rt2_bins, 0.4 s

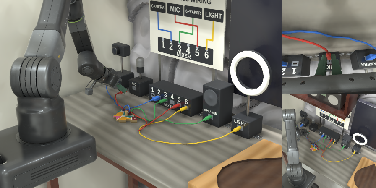R 565 263 44, 74 0 -68, -1 100 -1, 10. Base. Camera -447 -1090 679, 59 72 -36, 76 -65 -3

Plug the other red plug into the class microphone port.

0 153 127 128 129 129 128 255 128 128 128
